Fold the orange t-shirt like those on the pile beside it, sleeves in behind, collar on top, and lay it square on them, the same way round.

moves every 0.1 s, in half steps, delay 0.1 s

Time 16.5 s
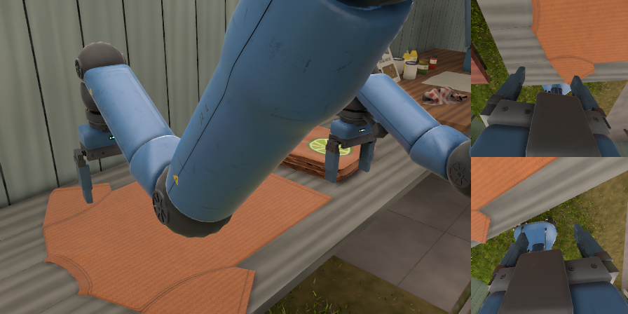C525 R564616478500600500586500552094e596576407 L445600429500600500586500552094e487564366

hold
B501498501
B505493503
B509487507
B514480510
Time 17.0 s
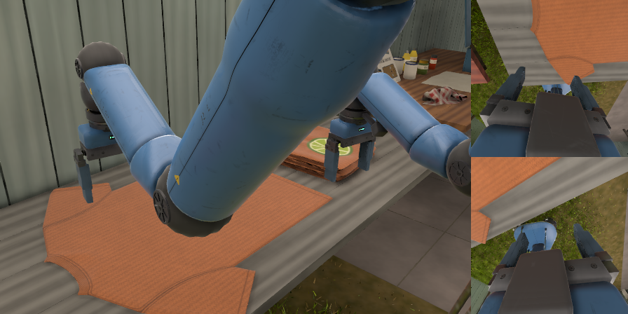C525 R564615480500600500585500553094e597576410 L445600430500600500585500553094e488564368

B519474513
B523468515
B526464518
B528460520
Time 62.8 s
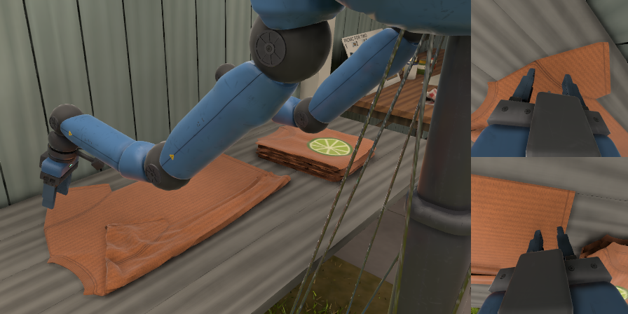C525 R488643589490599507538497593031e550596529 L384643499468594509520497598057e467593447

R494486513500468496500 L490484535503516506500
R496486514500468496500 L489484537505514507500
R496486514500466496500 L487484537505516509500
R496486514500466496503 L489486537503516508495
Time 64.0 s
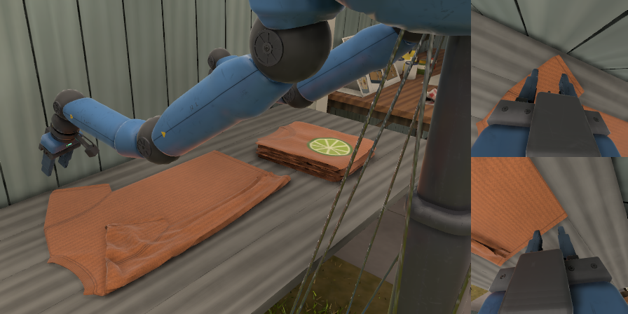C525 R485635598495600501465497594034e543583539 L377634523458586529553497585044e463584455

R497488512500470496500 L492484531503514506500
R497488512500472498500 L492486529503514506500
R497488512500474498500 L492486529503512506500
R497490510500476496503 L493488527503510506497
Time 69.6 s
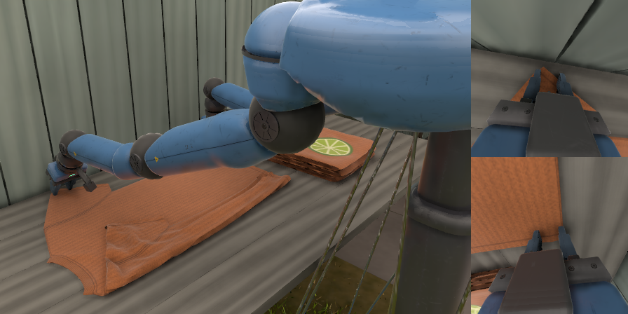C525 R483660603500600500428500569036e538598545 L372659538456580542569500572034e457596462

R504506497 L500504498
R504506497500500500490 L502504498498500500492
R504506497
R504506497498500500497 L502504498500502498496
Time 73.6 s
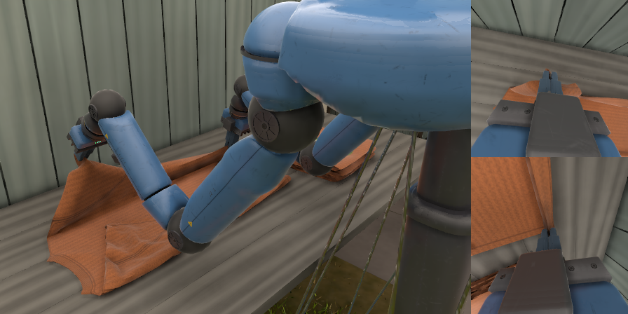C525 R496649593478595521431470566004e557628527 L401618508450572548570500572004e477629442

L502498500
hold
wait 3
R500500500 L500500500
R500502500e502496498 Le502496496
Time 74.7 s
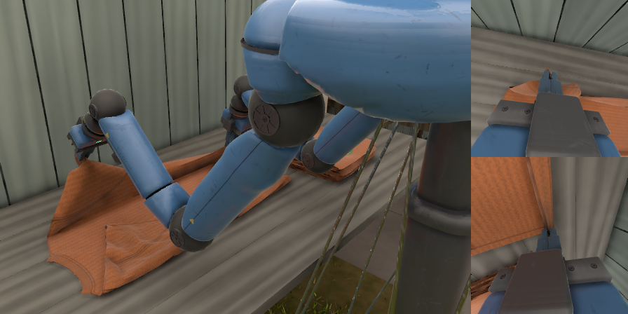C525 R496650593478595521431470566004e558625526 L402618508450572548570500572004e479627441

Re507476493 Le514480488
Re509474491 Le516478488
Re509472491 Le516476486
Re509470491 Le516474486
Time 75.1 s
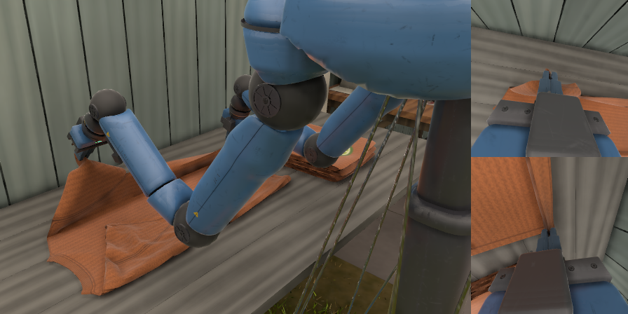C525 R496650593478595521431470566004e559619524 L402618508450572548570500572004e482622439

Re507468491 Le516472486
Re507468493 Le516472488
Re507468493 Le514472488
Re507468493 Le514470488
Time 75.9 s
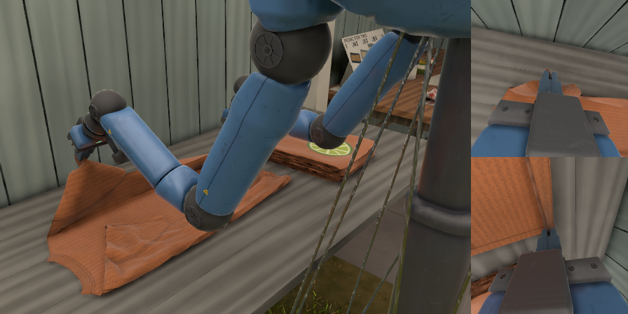C525 R495650593478595521431470566004e561606522 L402618508450572548570500572004e487610434

Re504466497 Le511468491
R502498498e502472496 Le509474493
Re502478498 Le505480495
R500498500 L502498498
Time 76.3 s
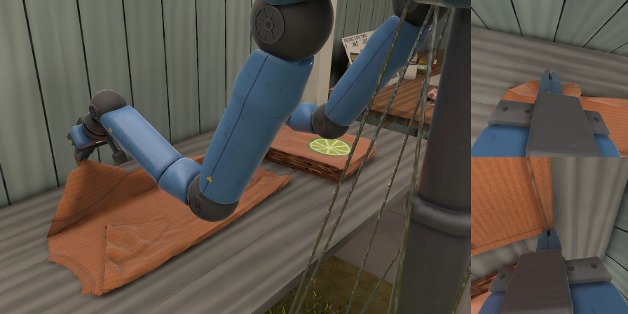C525 R496650593478595521431470566004e562598521 L402618508450572548570500572004e490602432

Re500488500 Le502490498
L500496500
hold
hold
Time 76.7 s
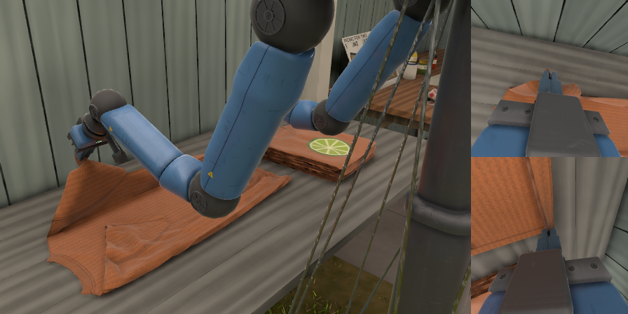C525 R496650593478595521431470566004e562596521 L402618508450572548570500572004e490601432

hold
L500498500
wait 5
R504498497503500504500 L516494482502500500500
R509496491507500507500 L533490466504500502500
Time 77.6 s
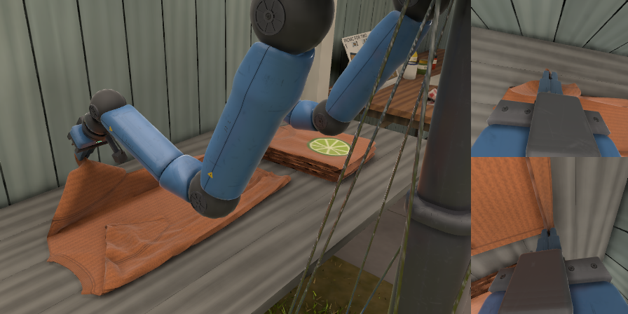C525 R496650593478595521431470566004e562596521 L402618508450572548570500572004e490601432

R514498488507500509500 L539496463503500504500
R514498488507500509500 L539504465503500504500
R511502489509500507500 L537514464504500502500
R509504491509500507500 L535522466504500502500
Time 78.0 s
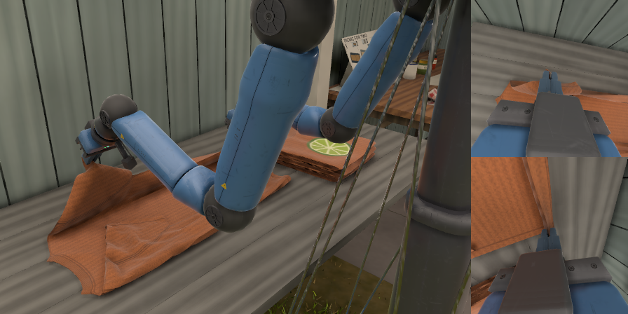C525 R498649590472592526433462564004e568601515 L410617499448569550570500572004e501606423

R507506493507500509500 L532526468503500504500
R509504493507500509500 L532526468503500504500
R509504491507500507500 L532528470503500504500
R509504491507500507500 L532528470503500504500
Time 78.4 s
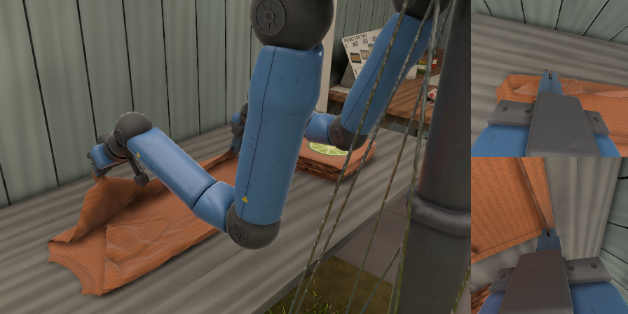C525 R500650589467589531435455562004e572603511 L417623493446567552570500572004e509608416

R509506493507500507500 L530532470505500505500
R509506493507500507500 L528534471505500505500
R507506493507500507500 L528536473503500504500
R507508493507500507500 L527536475504500502500
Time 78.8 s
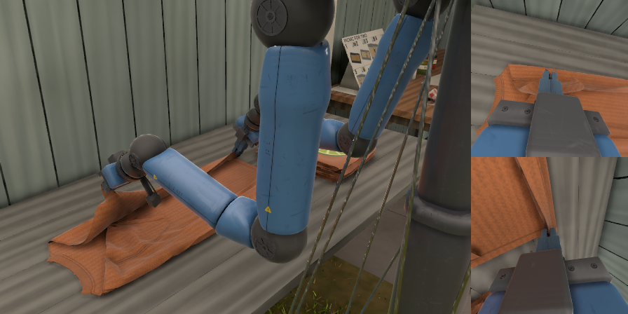C525 R502652587463586535438448559004e576605506 L424630487444563554570500572004e520609408

R507508495507500507500 L525536477504500502500
R507508495505500507500 L521532480
R504504497503500504500 L512518487502500502500
hold
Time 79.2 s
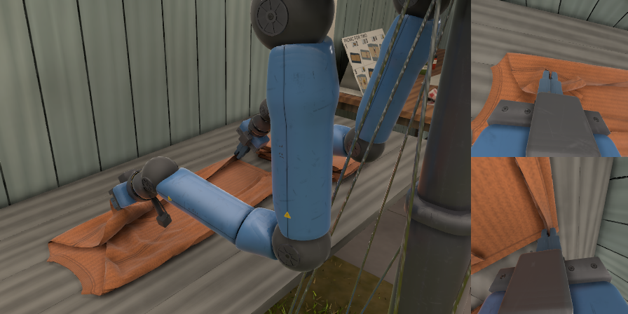C525 R503654585458582540441442556004e581607502 L429638481443560556570500572004e528608402

L500500500
hold
hold
hold
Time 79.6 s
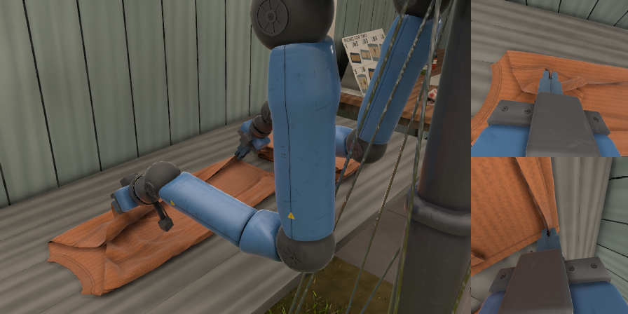C525 R503654585458581540441442556004e581607501 L429638481442560556570500572004e528608402

hold
R500498500
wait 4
R502502496502500502500 L507510495502500502500
R505504495504500502500 L511520489
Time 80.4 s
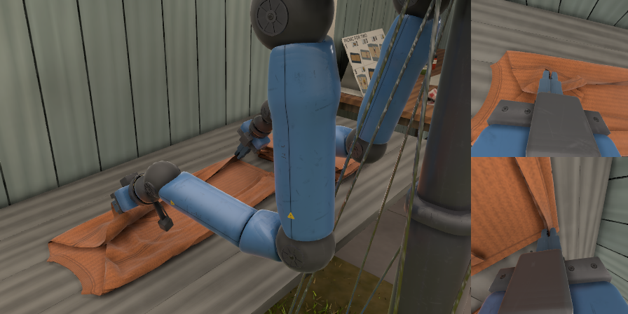C525 R503654585457581540441441556004e581607501 L430639481442559556570500572004e529608402

R509504493503500504500 L514524484502500502500
R509506491503500504500 L516522484504500502500
R509506491505500505500 L518524484
R509504491 L518524484
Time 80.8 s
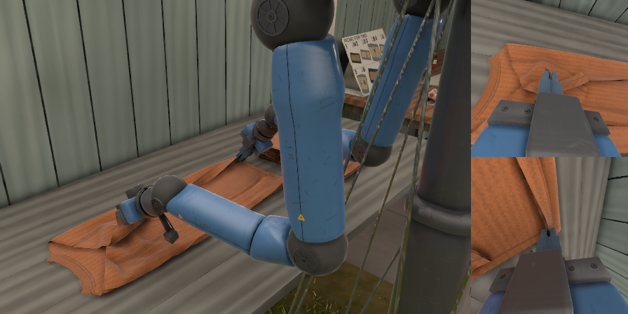C525 R505655584455579542443439554004e583607499 L433644478441557557570500572004e533607400

R509506491504500502500 L518524482
R509506491503500504500 L518524482
L511514489
hold
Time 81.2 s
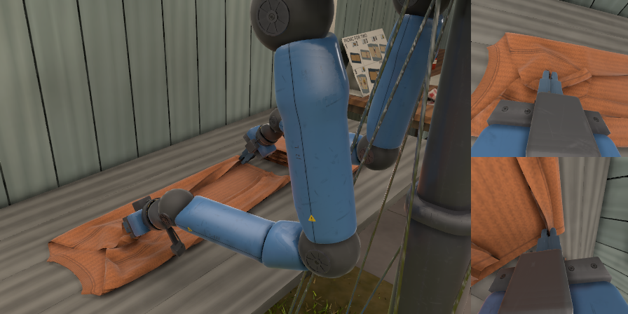C525 R507656582453577544444436553004e586608495 L437649474441557557570500572004e537606397

R500500500
hold
R500500500
L500498498
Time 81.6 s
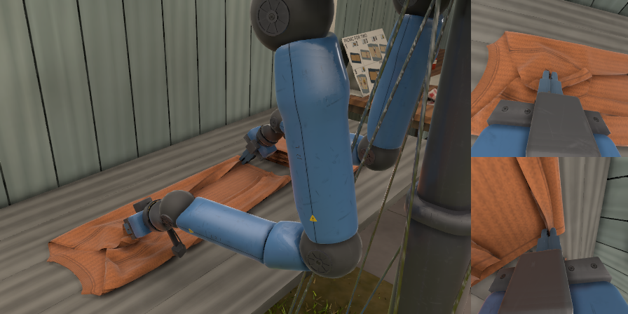C525 R507656582453577544445436553004e586608495 L437649474441557557570500572004e537606397

hold
R500498500500500500510 L500500500500500500519
R502494498
R504492497500500500524 L500498498500500500540
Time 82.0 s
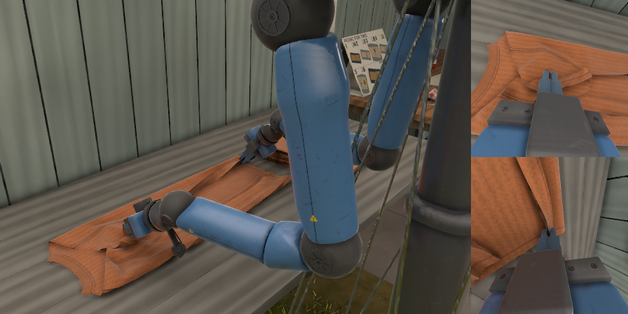C525 R507656582453577544445436553004e586608495 L437649474441557557570500572004e537606397

R507490493 L505498495500500500540
R511490489500500500521 L509496491500500500540
R516490484 L514494488500500500535
R518490484498502498500 L514492488498500498522
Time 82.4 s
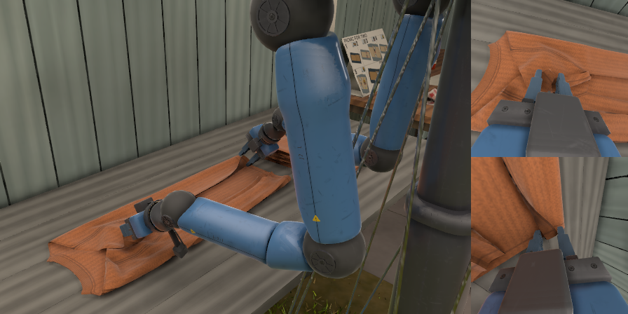C525 R509654580453577544444436553032e588608493 L438648473441557557570500572038e539605396

R514486488494504497500 L511490489493500495500
R509484491491506495500 L509488491489500491500
R509482493487508494500 L509484491488500486500
R509480491485508494500 L511480489486500486500
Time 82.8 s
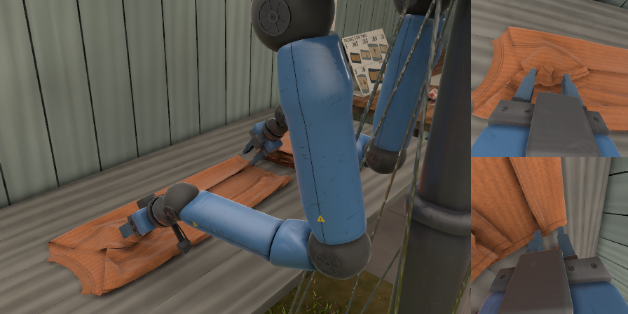C525 R512650577458581541445441559032e589608492 L441645470445565553570500572053e540605395

R511478489485508492500 L512480487486500484500
R511474489485510492500 L514480488486500484503
R512476487485510492500 L514480488486500484500
R509480489487508492500 L511482489486500486500
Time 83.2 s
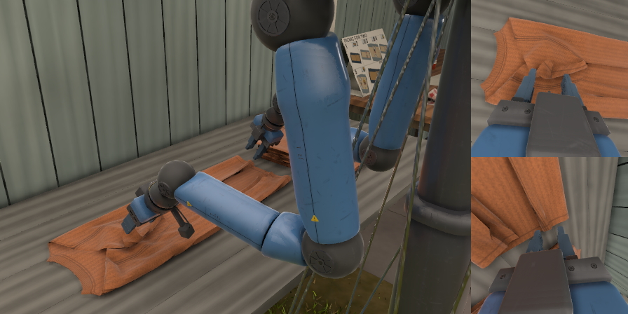C525 R515646575464587535446451568032e587608494 L444641468453575546570500572053e538605396

R507482493489506495500 L507484491487500488500
R505486495491504495500 L507488493491500491500
R504494497
hold
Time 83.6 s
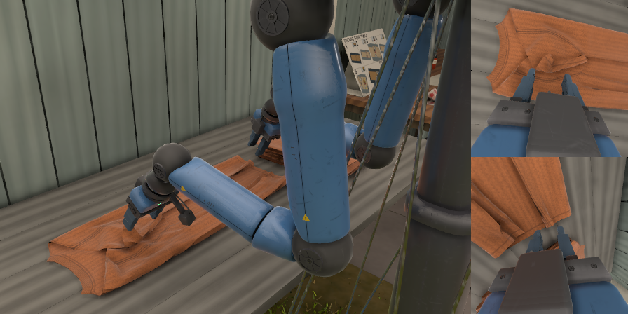C525 R516643573470591529447459574032e585608497 L445638466459582540570500572056e535606398

hold
hold
B500503500
B500511500
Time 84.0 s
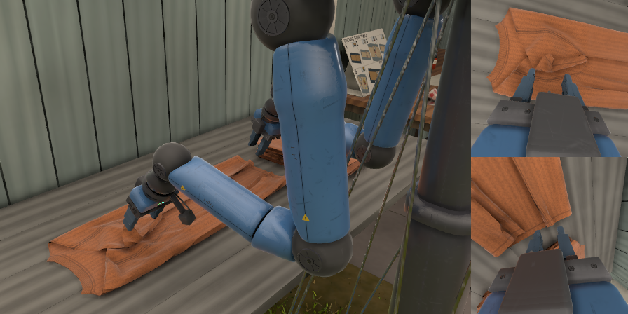C525 R516642573470591529447459574032e585608497 L445638466459582540570500572056e534607399

B500524500
B500536500
L493502493 B500545500
B500549500
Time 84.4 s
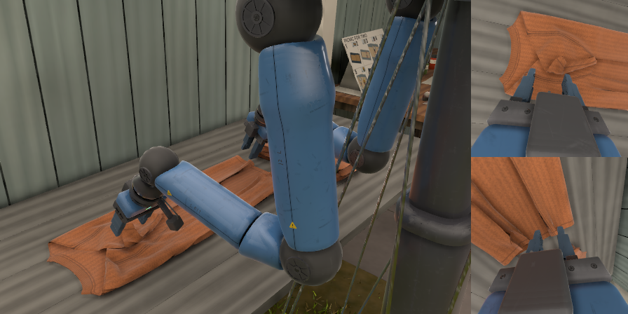C525 R509643565469591529447459574032e578608490 L438638458459582540570500572056e528607392

B500549500
B500544500
B500535499
B500524499
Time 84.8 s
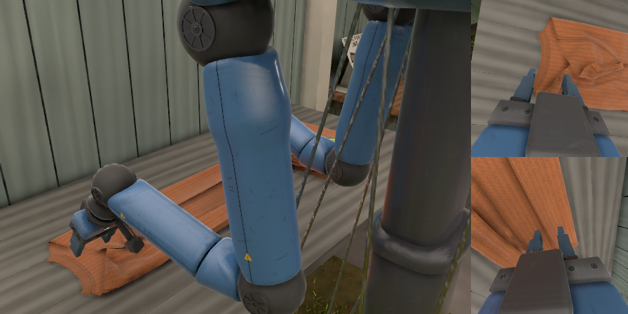C525 R492642548470591529447458574032e561608472 L421639441459582540570499572056e510607374

B500511500
hold
hold
hold
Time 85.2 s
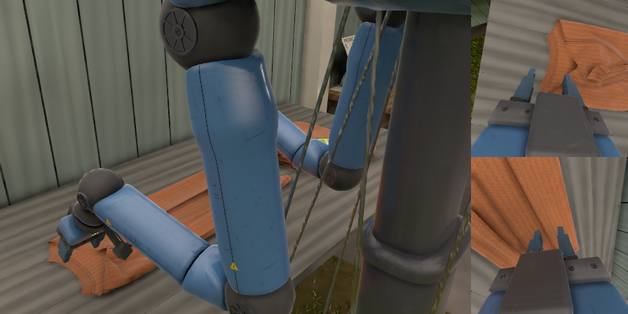C525 R490642546470591529447459574032e559608470 L419638439459582540570500572056e508607372

hold
hold
R482496486500506502500 L499500496 B500500500
R469496476497512506500 L502498498
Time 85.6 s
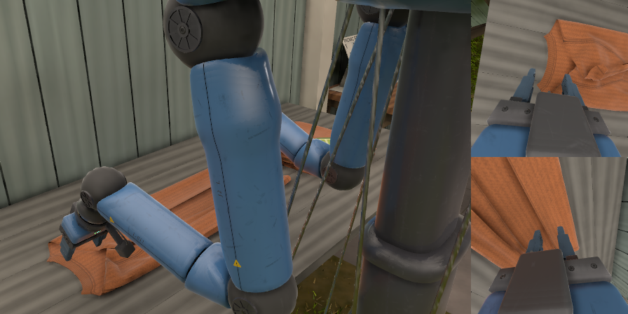C525 R490642546470591529448459575032e559608470 L420638439459582540570500572056e509607372

R463496471495514507500 L506498501
R460494467495514507500 L508496501500500500497
R452492462495516507500 L506496499502500498500
R447492459495520507503 L504498499
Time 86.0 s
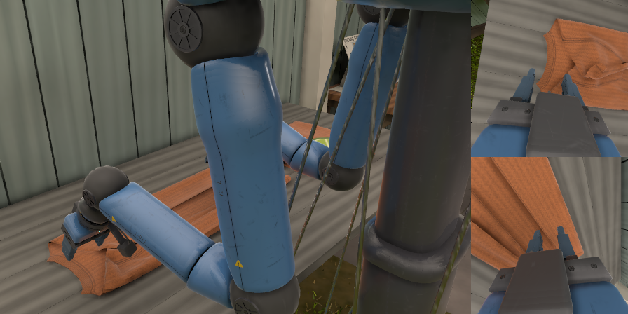C525 R480641538468590530460459582032e557608470 L421638439459582541570499572056e510606372

R443492457495520509500 L504498499
R441492454495520509500 L506498499
R440494452493522511500 L508498499
R438492450493524511500 L508496499502500498500
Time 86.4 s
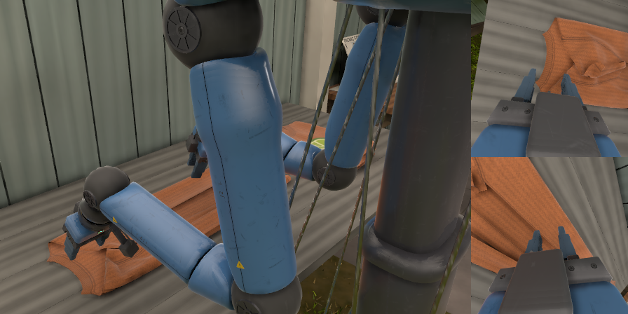C525 R469640530467589531475460588035e554607469 L422638439460582541570499572053e510606371

R436492448493524511500 L508496499
R432492445493524511500 L508496499500500498496
R430492445493526511500 L508498499
R430492445493526511500 L506498497
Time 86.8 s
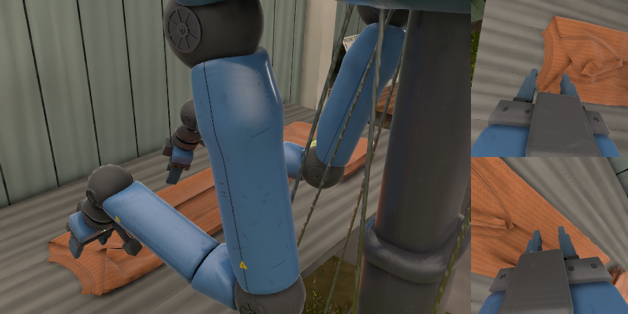C525 R454638518466588533495463593035e547606469 L424637439460582541570497572049e511606370

R428492445492526513500 L508496497502500498500
R428492445492526513503 L508496499
R430494445492526513500 L508496499
R430494445493526511500 L508496499502500500496
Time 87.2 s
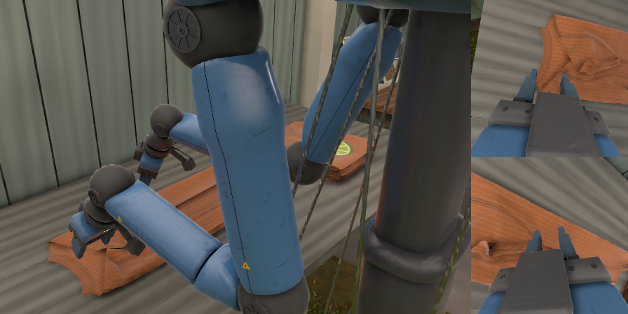C525 R438637505465587535518469593035e537603468 L426636438461582542569496572049e512605369

R430494445493524511500 L508496499
R432494445495524511500 L508496499500500498495
R436494448495524511500 L508496499500500498500
R436494450492524513500 L506498499
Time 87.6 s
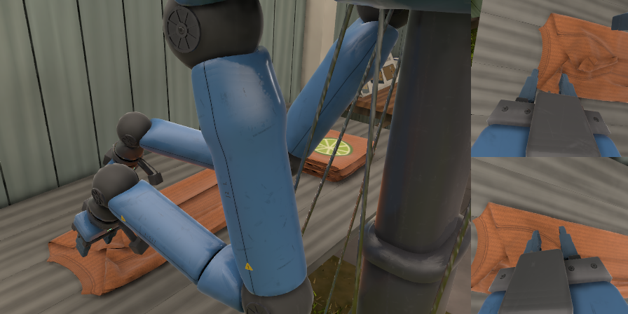C525 R423636493465585538538476589038e524598465 L427635438462582543569495572044e513605368

R438496452493522511500 L506498499502500498500
R442496452493522509500 L506496499
R445496455493520509500 L506496499
R449496459495518509500 L506498499500500500497
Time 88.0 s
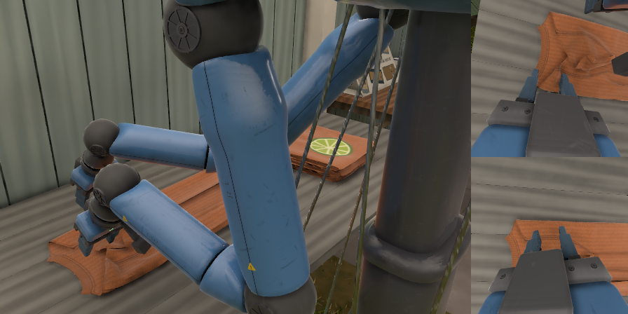C525 R408635481465585540556485581038e509587459 L429635438462582544569494572044e515605367

R452496462495518509500 L506498499
R456496464495516507503 L506498499
R462496469495514507500 L506498499502500498500
R467498474497512506500
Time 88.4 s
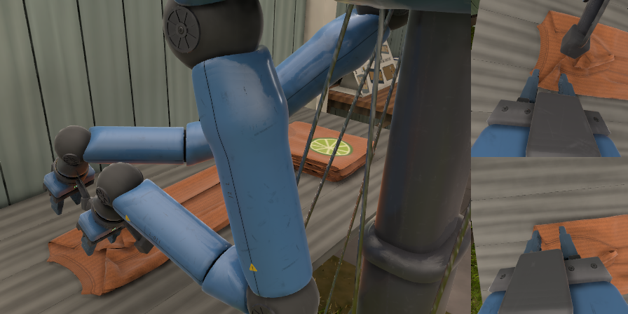C525 R398634474465584542567491574038e498576455 L430634438463582544569493572041e516604367

R482498484498506504500 L502498500
R495498495
hold
R500500502500500500500
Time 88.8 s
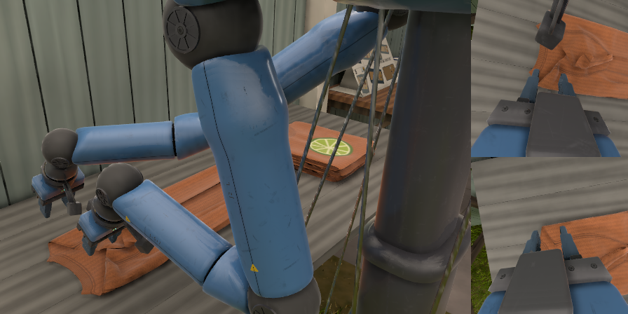C525 R396634472465584542569493572041e495572454 L430634438463582544569492572041e516604367

R500500500
hold
hold
R500504500 L500504500
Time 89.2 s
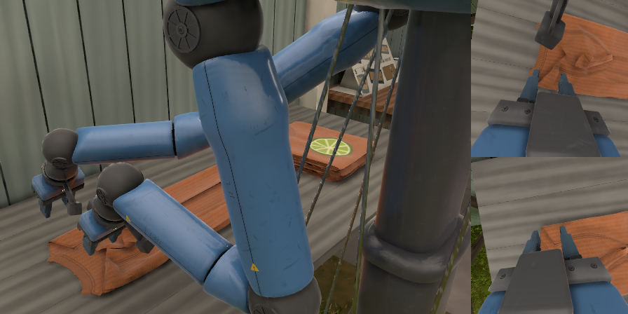C525 R396634472465584542569493572041e495572454 L430634438463582544569492572041e516604367

R502516500e500516500 L500516500e500516500
R502530500e500534500 L500532500e500534500
R500546500e500540500 L500544500e500542500
R498548500e496536500 L500548500e502540498
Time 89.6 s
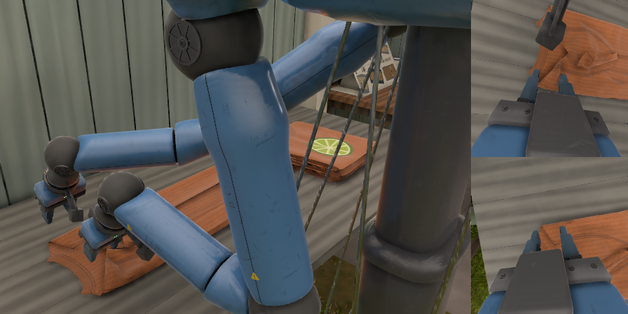C525 R396641472465584542569493572041e495578454 L430641438463582544569492572041e516610367

R500544500e498538500 L500546500e502540498
R500538500e500540500 L500540500e500540500
R500538500e500540500 L500536500e500540500
R500534500e500542500 L502534500e500540500
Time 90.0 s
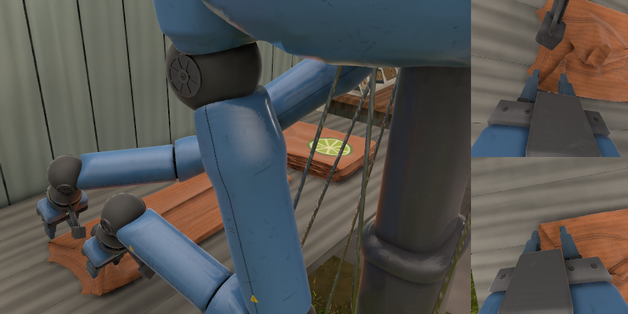C525 R396651472465584542569493572041e495586454 L430651438463582544569492572041e516619366

R500524500e504542500 L500524500e498540502
hold
hold
hold
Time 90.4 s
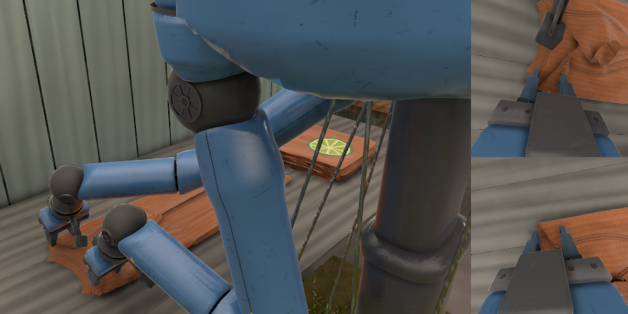C525 R396653472465584542569493572041e495592454 L430653438463582544569492572041e516624367

hold
hold
R500506500 L500506500
R500512502 L498514502
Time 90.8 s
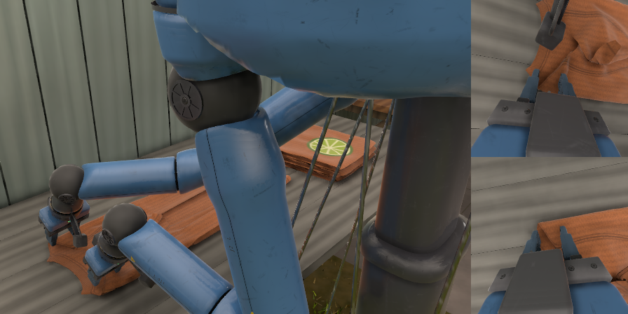C525 R396654472465584542569493572041e495592454 L430654438463582544569492572041e516624367

R502516502 L498518502
R502518502 L498518504498500500500
R500518500 L498516504
R500514500 L498514502
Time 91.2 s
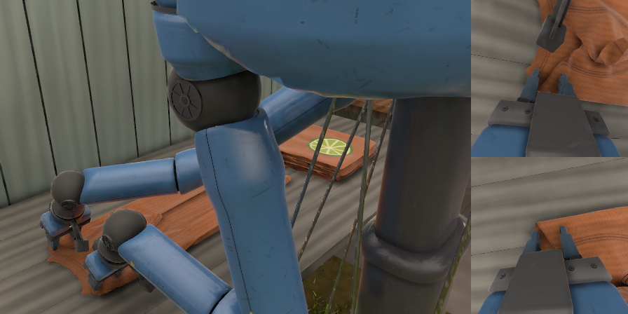C525 R396658472465584542569493572041e494590454 L430658438463582544569493572041e515624367

R502508500500500500497 L498508500500500502497
R502506500500500500496 L500506500500500500490
R500506500500500500508 L500506500500500500490
L500504500500500500508
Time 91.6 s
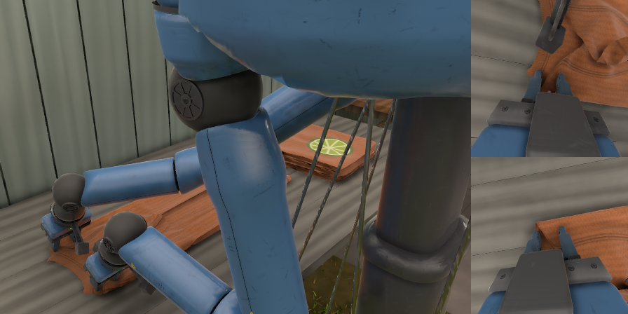C525 R396658472464583542569494572037e494590454 L429658439462581544569493572031e515624367

R502506502500500498503
hold
hold
hold
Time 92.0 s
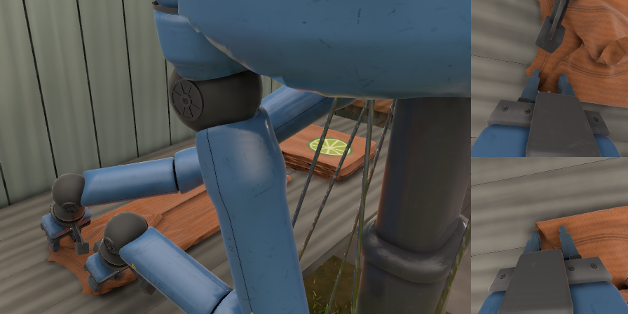C525 R396658472465584542569493572040e494590454 L430658439462581544569494572040e515624366

hold
R502506500500500500492 L500506500498500498493
hold
hold
hold
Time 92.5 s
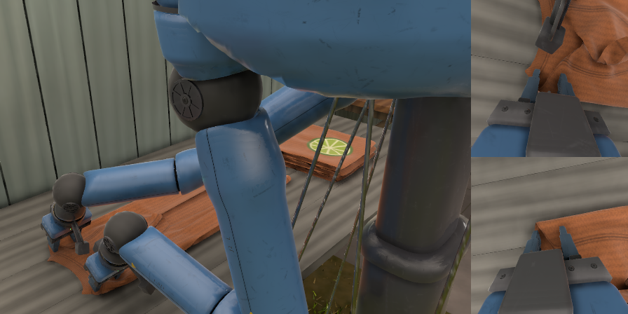C525 R396658472464583542569494572033e494590454 L429658439462582543569494572033e515624367

R502504502500500498503
hold
R502504502500500498497 L502504502500500498496
R504504502
R505504505502500498490 L503504504500500498494
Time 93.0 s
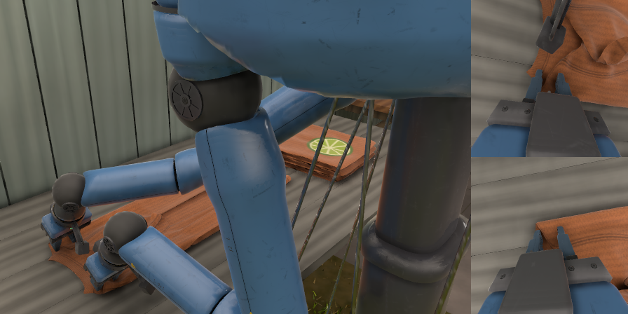C525 R396658472465584542569493572032e494590454 L430658439462582544569493572029e515624367

R505504505502500498490 L505504505
R505504505502500498490 L503504504500500498494
R505504505 L503504504502500498500
R505506505500500496490 L503504504502500498494
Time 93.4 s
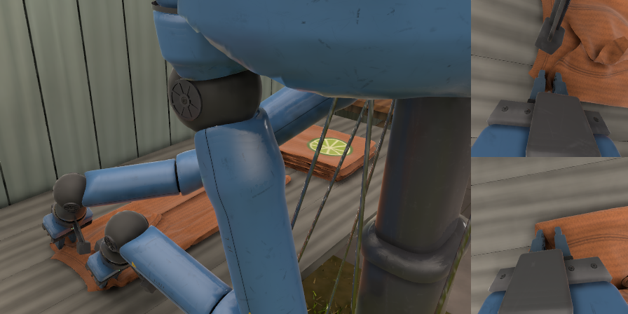C525 R397658473465583543569492572025e495591454 L430658439463582544569492572019e515624366

R505506505500500496500 L506504503
R505504507502500496490 L504506502500500496495
R505504505502500496493 L503506504
R503504504 L503506504502500496496
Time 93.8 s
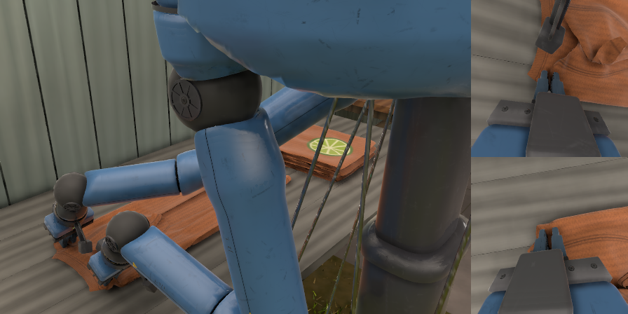C525 R398658474466583544569490572013e495591454 L431658440464581545569490572010e515624366

R503504504502500498497 L505506505
R505504505502500496500
L504506502500502496500
R504504502 L504506502
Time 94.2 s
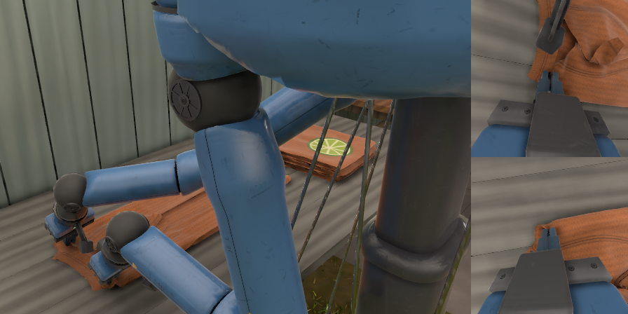C525 R398658474468583546569487571003e495591454 L432658441465581547569489572007e515624366

L502506502500500498500
hold
R502504502 L502506500
hold
hold
